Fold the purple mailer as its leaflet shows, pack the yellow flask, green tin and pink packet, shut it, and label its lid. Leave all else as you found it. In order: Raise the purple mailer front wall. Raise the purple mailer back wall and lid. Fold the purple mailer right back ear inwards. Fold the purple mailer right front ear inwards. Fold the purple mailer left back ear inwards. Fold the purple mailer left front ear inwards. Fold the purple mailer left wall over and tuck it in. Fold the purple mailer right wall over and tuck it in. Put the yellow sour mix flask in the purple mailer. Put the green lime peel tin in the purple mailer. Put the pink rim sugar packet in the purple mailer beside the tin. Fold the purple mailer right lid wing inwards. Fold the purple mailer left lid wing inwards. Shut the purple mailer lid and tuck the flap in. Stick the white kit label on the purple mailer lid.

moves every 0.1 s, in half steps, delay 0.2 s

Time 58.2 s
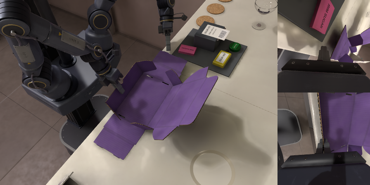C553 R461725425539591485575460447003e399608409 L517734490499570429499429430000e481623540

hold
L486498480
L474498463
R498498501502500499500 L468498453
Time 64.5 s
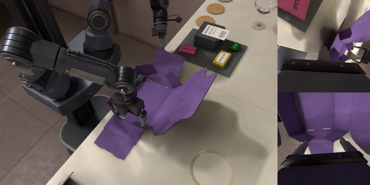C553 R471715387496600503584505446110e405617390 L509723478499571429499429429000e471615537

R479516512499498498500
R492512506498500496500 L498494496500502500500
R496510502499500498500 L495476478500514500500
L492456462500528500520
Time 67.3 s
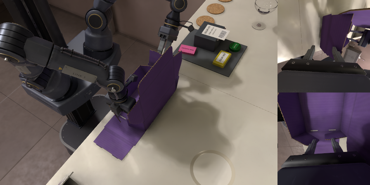C553 R467720389502600499584498446052e402616391 L511712461461573444458432440060e483620528

R503488501507510510500 L514514520498500501500
R507486497508504512512
R509486491509502516500 L498500501500500500500
R510486493511500515524
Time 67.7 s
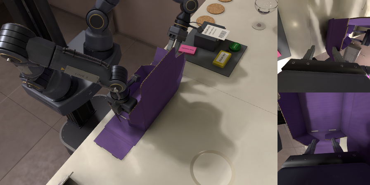C553 R468718390497600502581504441053e404617390 L516715465459572444458430442060e487623528

R503490497509500509500
R495500502504500505519 L497498499
R488504508
R486508508501500502512
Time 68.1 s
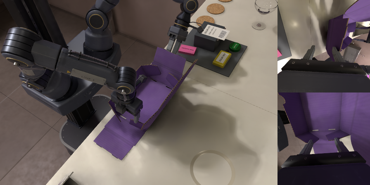C553 R469715388489599508580513441082e407619389 L516715465459572444458430442060e488623528

R486506508500500500500 L498498501
R486508508499498498512
R484506509
R484508509500500500500
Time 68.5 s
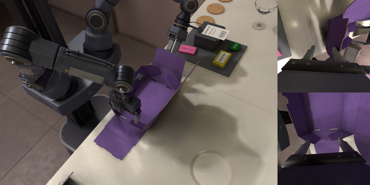C553 R467714390491599507580511441110e404617390 L516715465459572444458430442060e488623528

R486506508500500500500
R486504508499500498500
R490502507
hold
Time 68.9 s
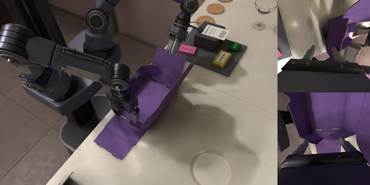C553 R465715392492599506580510441110e402616391 L516715465459572444458430442060e487623528

hold
hold
R497500499499494498496
R498502496498490496488
R498506496494492492500
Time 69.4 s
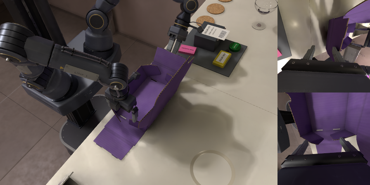C553 R464715392493600505581509442110e402616391 L516715465459572444458430442060e487623528

R498508496492496488479 L497498499
R499508498493498490500 L498492492
R501506497496498495484 L499486483500502500500
R504506498498500496500 L494482477502502499500
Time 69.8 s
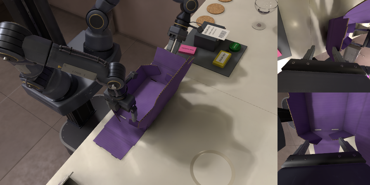C553 R465717391499600501583501445089e400615392 L516715465459572444458430442060e487623528

R504508498499500498492 L485484476504500498500
R502510499 L481484478503500497500
R502510499500498500493 L482486480503500497500
R502512499 L485490482
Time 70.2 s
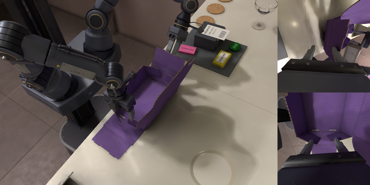C553 R465717391500600499584500445071e400615392 L514712460459573445456432441060e486621527

R500512500 L487492486
R500516500 L492496493
R500518500
R500518500
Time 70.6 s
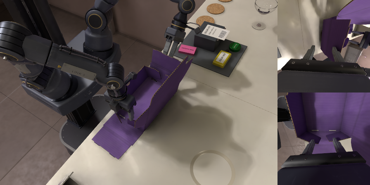C553 R466718391501600499584499446062e401615392 L512710457460574446456433440060e484620526

R500518500
hold
hold
R500518500503500501496
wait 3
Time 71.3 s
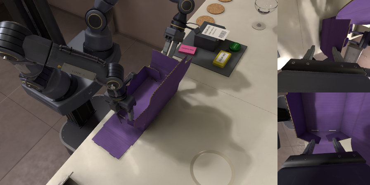C553 R466718391501600499584499446057e401615392 L512710457460574446456433441060e484620526

hold
hold
R501514502503500501495
hold
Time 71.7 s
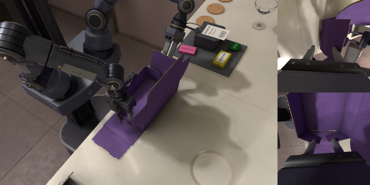C553 R466719391501600499584499446055e401615391 L512710457460574446456433441060e484620526

R500510500502500499496
R500508500500500500500
hold
hold
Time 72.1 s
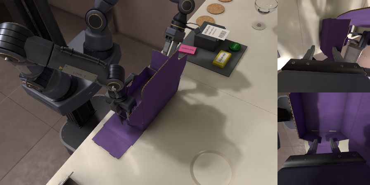C553 R466719391500600499584499446042e402616391 L512710457460574446456433441060e484620526

R502506505502506499500
R506506508502510499495
R509508511500514500500
R509506511500516500500
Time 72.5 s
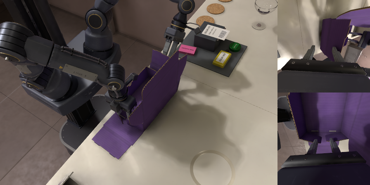C553 R467720392500600500582500442036e402616391 L512710457460574446456433441060e484620526

R510506513500516500500
R508508512502516499500
hold
hold
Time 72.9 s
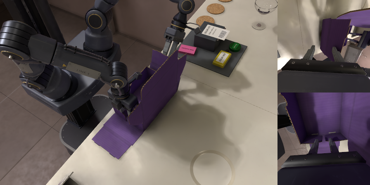C553 R469719394500600499576499435035e404616393 L512710457460574446456433440060e484620526

R498510501
hold
L496498495502500499500
L485490472510504493500
L475484450516508486500
L470490448518508485500
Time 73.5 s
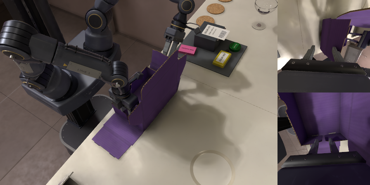C553 R469719394500600499575499433035e404616393 L511710455461576448454435439060e484619525

L473500460515502489500
L475510470513500490500
L473518470514500487500
L468534464519500485500
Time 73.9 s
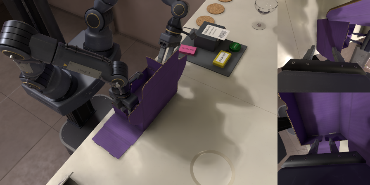C553 R469719394501600500575499433035e404616393 L506710446467585459447447434060e481617519

L464546459525500482496
L471546469528500479500
L482536484529502478493
L492532497533502476500
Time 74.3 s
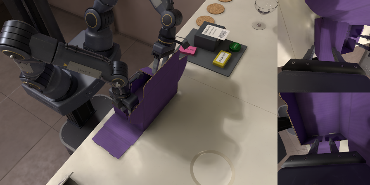C553 R469719394500600500575499433035e404616393 L501716440476593471442462428060e480616510

L496530502535502480492
L494534507537502490500
L490538511538502500491
L484540518538502511500
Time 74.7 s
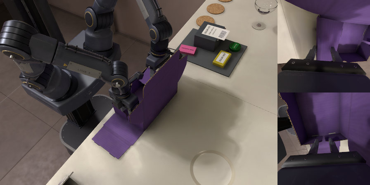C553 R469719394501600500575499433035e404616393 L500722439491599493438489423047e478616497

L478542523535500519493
L478534530533498524500
L477526532530498523488
L485516529522500519500
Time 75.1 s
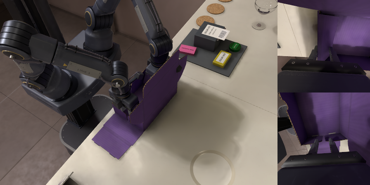C553 R469719394501600500575499433036e404616393 L498729444482596521438506422035e482622485

L487514526515500513500
R498510501 L491516528511500510500
L494516531513500509490
L495516528511502506490
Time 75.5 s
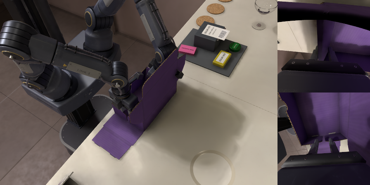C553 R469719394501600500575499433035e404616393 L496730446474592529438507422030e484625483

L497516523510502502490
L497516523510502502490
L497518523510502502490
L501526526
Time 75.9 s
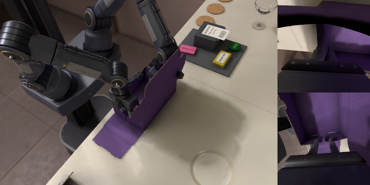C553 R469719394501600500575499433036e404616393 L496730447471591529438506421028e485626483

L503532530
L503534530
hold
L504532527
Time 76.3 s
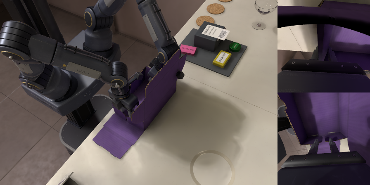C553 R469719394501600500575499433036e404616393 L496730447469591529438504422027e486626483

L504532527
hold
hold
L504534527
hold
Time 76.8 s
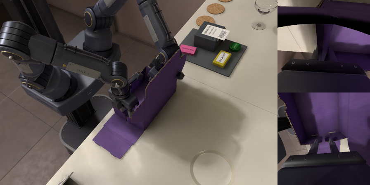C553 R469719394501600500575499433036e405616393 L496731447469591529438503422027e487627483

hold
hold
L505526526511502495504
hold
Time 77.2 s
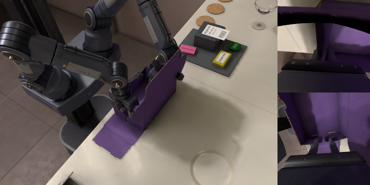C553 R469719394501600500575499433036e405616393 L495732447469590529438504422026e487627483

hold
hold
hold
hold
L492508521511496495510
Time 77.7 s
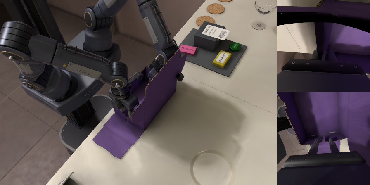C553 R469719394501600500575499433036e405616393 L496732447469590530438505422027e487627482

L483494521513494494500
L482484515518494492500
L495486509521498488491
L501494506516500491500
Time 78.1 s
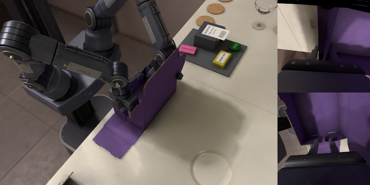C553 R469719394500600499575499433035e404616393 L494732450471590533440510420037e484626481

L503498507506500495473
L503498507
L501496508
hold
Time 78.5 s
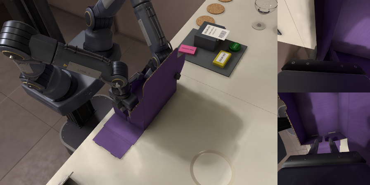C553 R469719394501600500575499433036e404616393 L494730451476588541441520422028e482625479

R496508502501500502497
hold
hold
hold
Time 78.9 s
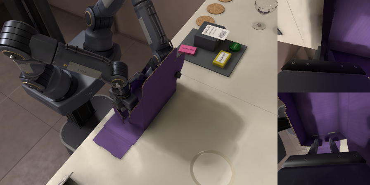C553 R469719394501600499575499433037e404616393 L494730451475588540442519421017e482625480

hold
hold
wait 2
L498508501495500504500
L498512501487500510508
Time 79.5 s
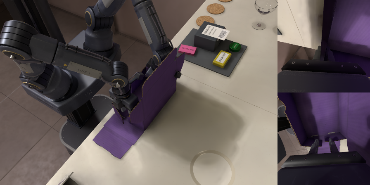C553 R469720394501600499575499433034e404616393 L494730451475588539442519421017e482625480

L498510501489500509500
hold
L502512504502502499503
hold
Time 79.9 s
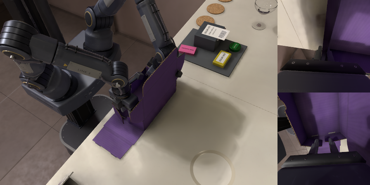C553 R469720394501600499575499433034e405616393 L494731451469589532441509420014e485625483

hold
R498498501500500500500 L498498501500500500500
hold
hold
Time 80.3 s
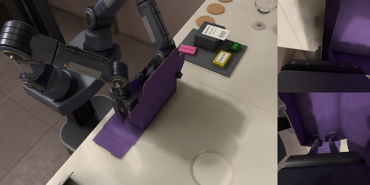C553 R469720394500600499575499433034e404616393 L494732451470589533440510420016e485626482

hold
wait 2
L500500500501500497500
L501506502499500498500
L502514504498500501500
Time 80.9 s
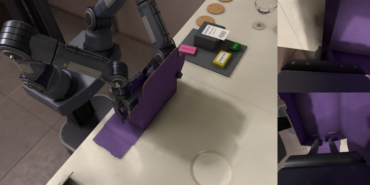C553 R469720394500600499575499433034e404616393 L494732451470589534440510420016e485626482

L502516504
L502518505
hold
L501514506502500505505
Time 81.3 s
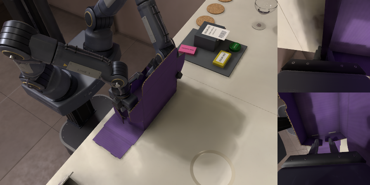C553 R469719394501600499575499433034e405616393 L495733451471590532440509420016e485626483

hold
L498514505
L496514506505498506500
hold
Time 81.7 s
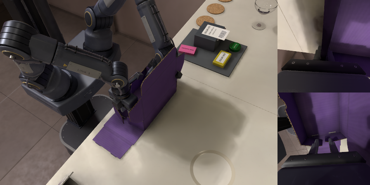C553 R469720394500600499575499433034e405616393 L495734451473591531440508421016e485626483

hold
hold
hold
R491482489500496500516 L495502502500500513500
R479466474500490500500 L492492497493500519479
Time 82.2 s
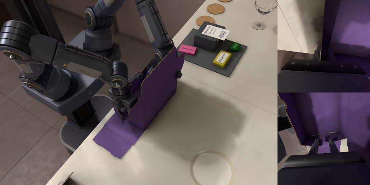C553 R469720394500600499575499433034e405616393 L495734450473592530440508420021e485625483

R465470457501488502500 L494492496495500518500
R456490447501490502500
R457514449 L496498502
R467532460
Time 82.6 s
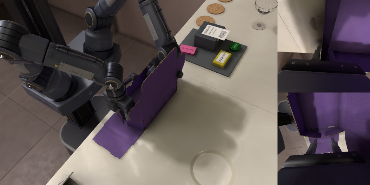C553 R463715386500600500579500439050e397614391 L494733450466590526439500420019e487626485

R481552478
R497564497500500500500
R519544527
R535518548
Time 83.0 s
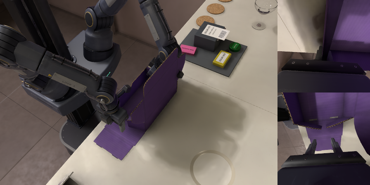C553 R459725380500600500580500439050e398616388 L494733450465590526440500420009e487626485

R543500562
R543498560500500500518
R537498551
R530498541499500498535
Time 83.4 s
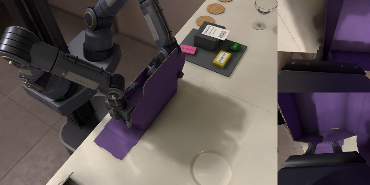C553 R468727392499600500580500439051e407618390 L494733450466590526440500420009e487626485

R525498535
R525498535500500500526
R520500530
R515500524502500499513
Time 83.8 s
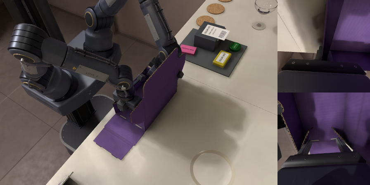C553 R473727399500600500579500439097e412619393 L494733450466590526439500420009e487626485

R514498520
R513498518
R507500515
hold
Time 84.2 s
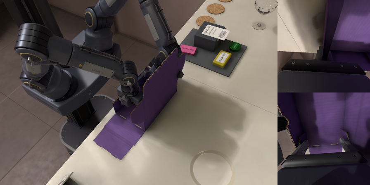C553 R476727404500600500579500439110e415620394 L494733450466590526440500420009e487626485

R498500501
R497494497500500500490
R487472486500500500490
R476444476500500500460
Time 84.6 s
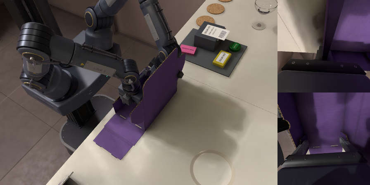C553 R476726404500600500580501439110e415620395 L494733450466590526439500420009e487626485

R468428477500500500490
R461432483500502500460
R446456469498516501460
R431482450498530501460
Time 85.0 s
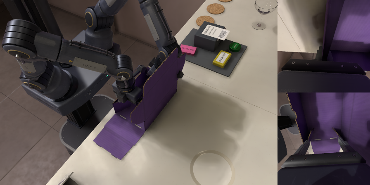C553 R469713399500600500579500438094e403615395 L494733450466590526439500420009e487626485

R421498437500538500460
R423500438500542500460
R450500463500562500460
R481498487501582502460
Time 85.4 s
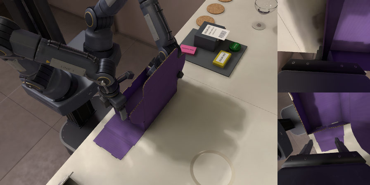C553 R456712388500600500562500421062e390611395 L494733450466590526440500420009e487626485

R498498501500592500460
R501500502500594500460
R499500503500596500469
R501498502500594500500
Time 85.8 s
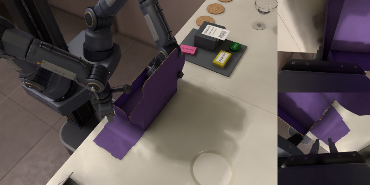C553 R453712386500600500504500400016e388610397 L494733450466590527439500420009e487626485

R499498503500596500500
R498498501500594500500
R498500501500594500500
R495500498500592500500
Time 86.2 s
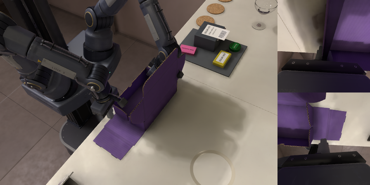C553 R453712386500600500440500420000e389609399 L494733450466590526439500420009e487626485

R467500476500574500500
R442500454502550499500
R442508454506526489500
R462518465511510475500
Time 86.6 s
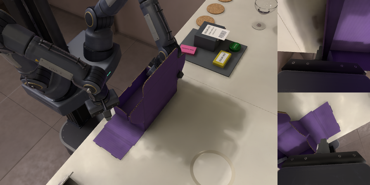C553 R448712381500600501408501461000e386609400 L494733450466590527439500421009e487626485

R472522473512502468500
R476522476513500466500
R476520476511498466500
R476520476511500466500
